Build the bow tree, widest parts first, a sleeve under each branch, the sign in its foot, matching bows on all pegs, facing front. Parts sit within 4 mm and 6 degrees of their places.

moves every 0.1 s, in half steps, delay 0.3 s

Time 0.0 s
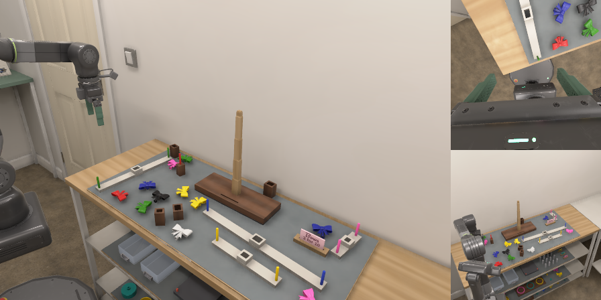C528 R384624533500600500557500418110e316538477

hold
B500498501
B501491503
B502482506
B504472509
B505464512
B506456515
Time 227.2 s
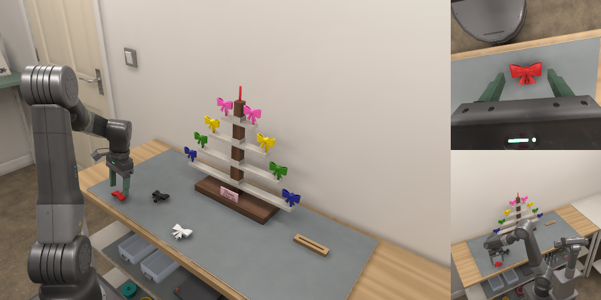C528 R406684504489599487427501568076e398564442

R499508498
hold
hold
hold
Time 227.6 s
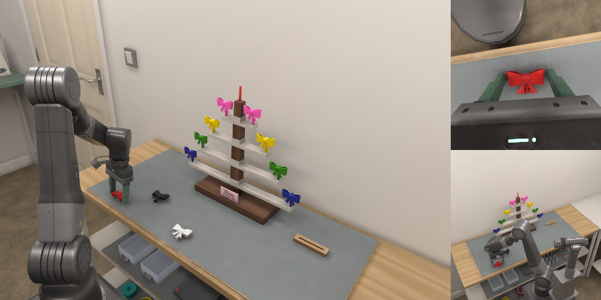C528 R405690503489599487427500568076e398566447

R502498499502500500483
hold
R500500498500500500500
hold
hold
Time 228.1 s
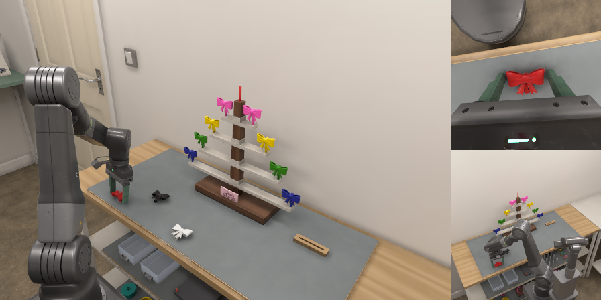C528 R405690503489599488427500568075e398566446

hold
R500492498500500500494
R500478498
R504454499501502502500
R513430499505506505500
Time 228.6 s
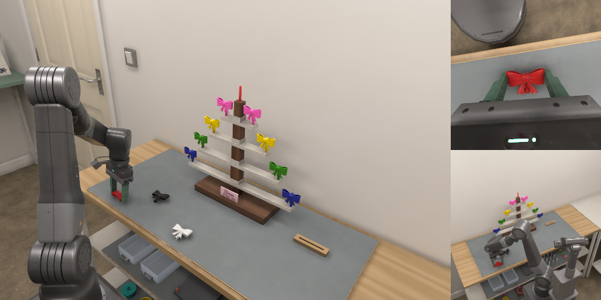C528 R405690503489599488427500568064e398566446

R527408499510514511500
R544392499516524518500
R558384500524534527500
R565384502529544534500
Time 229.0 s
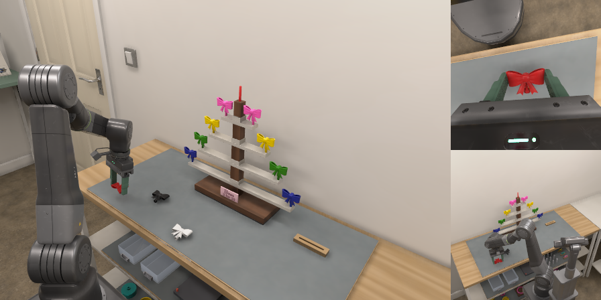C528 R408676503485598492431495572064e400562436

R567386505531550539500
R568390507535552540500
R570394507537554540500
R572398508537556542500
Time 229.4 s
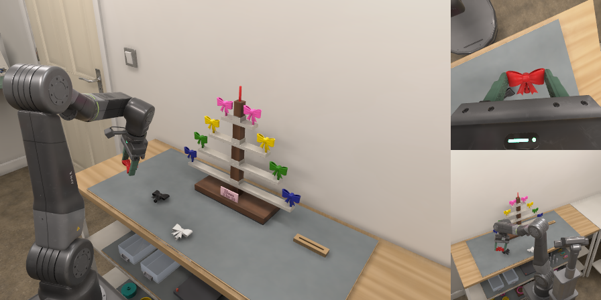C528 R421652504463591520460466585064e403558417

R574402508537556542500
R575406507537556542500
R577410505537556542500
R579412506537556542500
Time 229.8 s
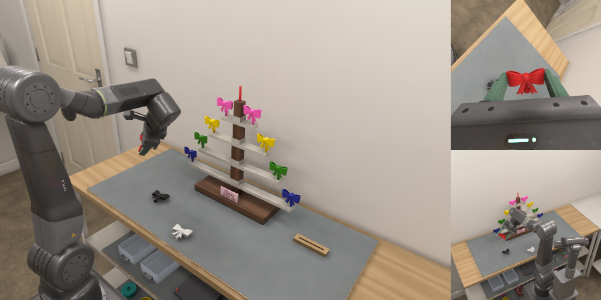C528 R436630505455567559510438578064e402557407

R581414504539556541500
R584414503539556541500
R589416500537556542500
R593418499537556542500
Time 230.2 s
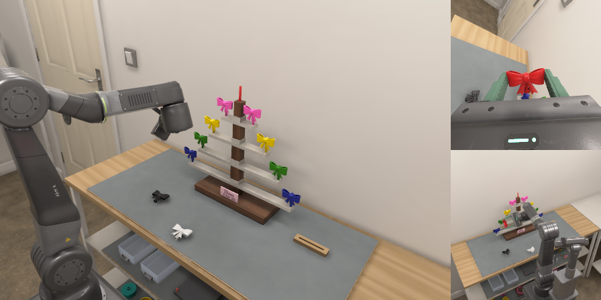C528 R453611506470534589557431545064e399557403

R596418495539556541500
R601420493539556541500
R605424492537554540500
R609428493535552540500
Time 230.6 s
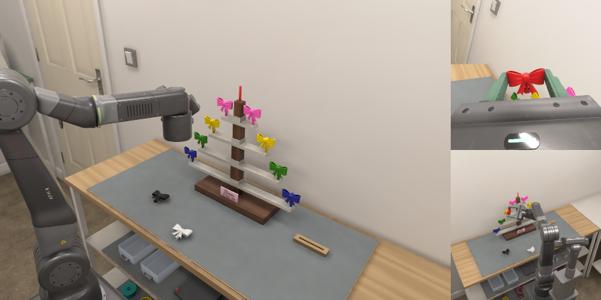C528 R471595506499507600583445504064e396557402

R607438494530548536500
R598448494525542531500
R585460497521532524500
R570472499516524517500
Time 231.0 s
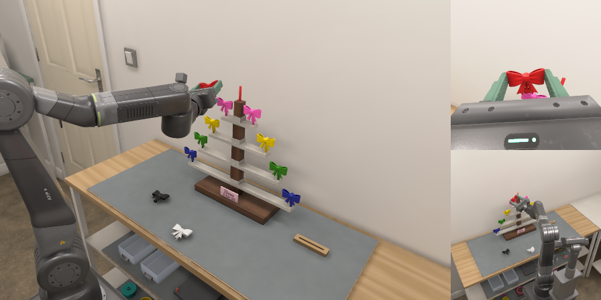C528 R496578504542486589587480455064e396557402

R555486504510516511500
R536496505505510505500
R519500505
hold
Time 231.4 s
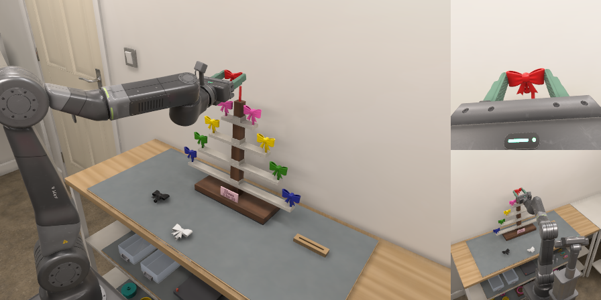C528 R512571504561483578579499438064e402557406

hold
hold
hold
R498500501
R495500503
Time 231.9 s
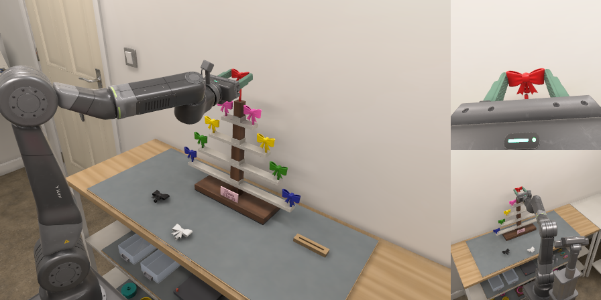C528 R515572504562483576578500437064e404557407

hold
hold
hold
hold
R498500500
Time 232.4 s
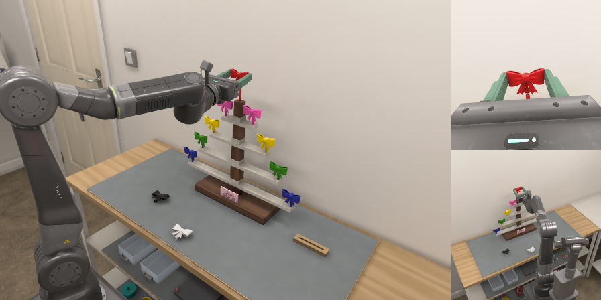C528 R514572505562483576578500437064e404557407

R498502500500502500500
R498504500
R498506500
R498508500
R498508500
R500508500
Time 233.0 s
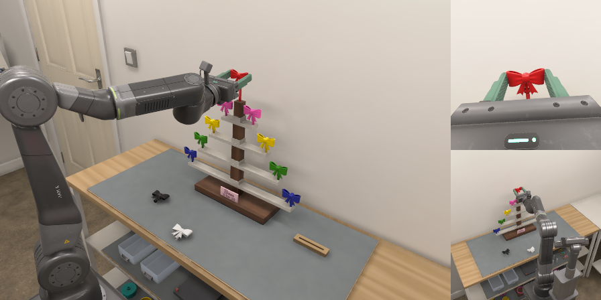C528 R514573505563483576577500436064e404557407

R500510500
R498512500
R498510500
R498510500
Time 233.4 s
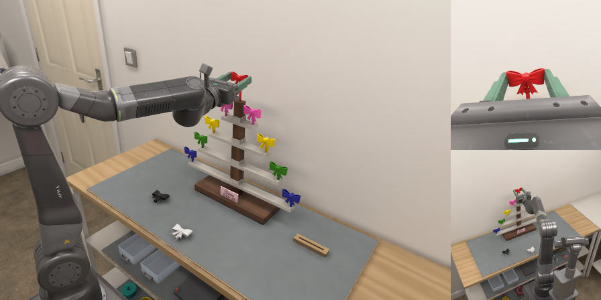C528 R514574505563483576577500436064e404557407

R498510500
R498510500
R498510500
R498510500
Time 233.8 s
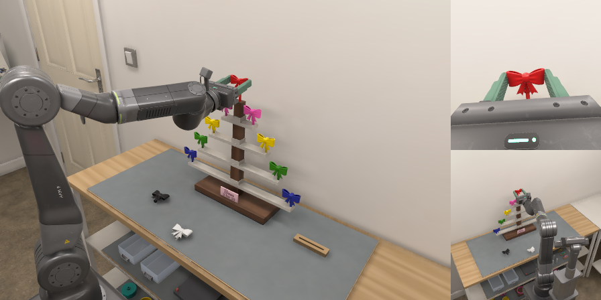C528 R514577505563483576577500436064e405557407

R500510500
R500510500
R498512500
R498510500
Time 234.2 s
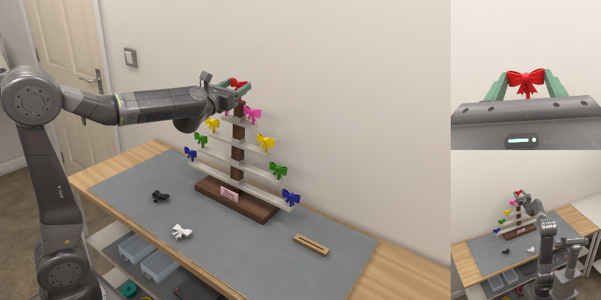C528 R514579505563483576577500436064e406557408

R498508500
hold
hold
hold
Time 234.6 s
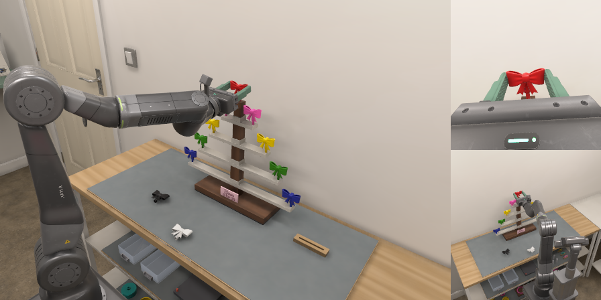C528 R514581505563483576577500436064e407557408

R500500500500500500510
R500500500500500500508
hold
hold
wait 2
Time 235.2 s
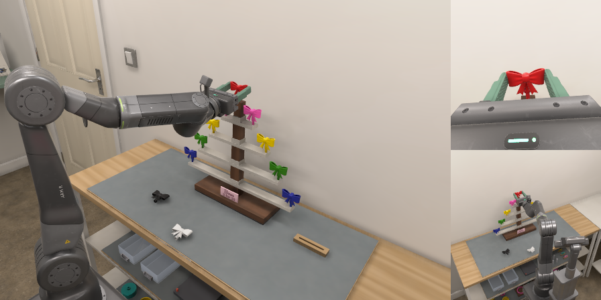C528 R514582505563483576577500436073e407557408

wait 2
R489500487
R476504473
R458506452
R446508437
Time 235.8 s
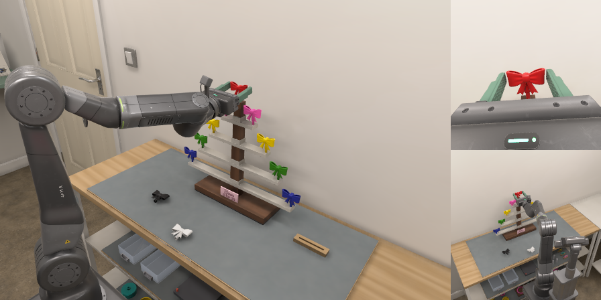C528 R514582505563483576577500436072e406557408

R443506432
R449502440
R465500458
R479500476
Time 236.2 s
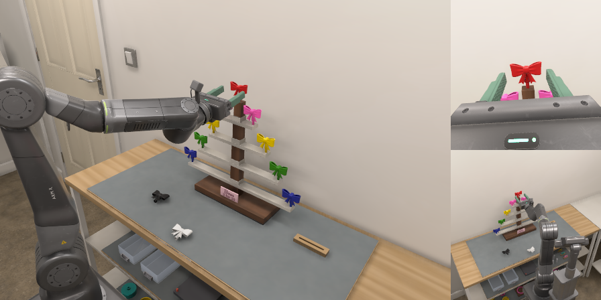C528 R505584494563483576577500436072e394557401

R492502490
hold
hold
hold
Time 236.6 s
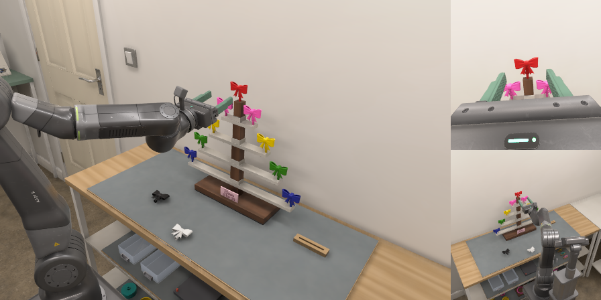C528 R499584486563483576577500436072e386558398

hold
hold
hold
hold
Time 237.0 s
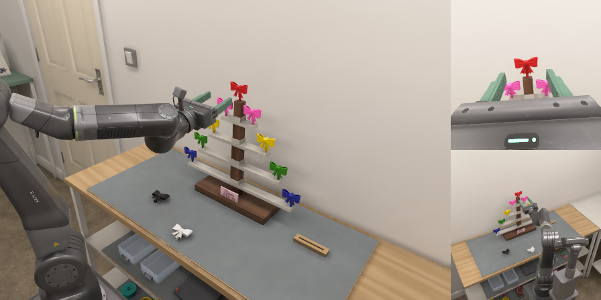C528 R499584485563483576577500436072e386558398

hold
hold
hold
hold
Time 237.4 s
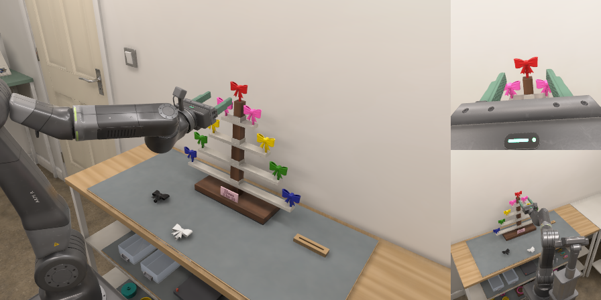C528 R499584485563483576577500436072e386558398

hold
R500500500
done
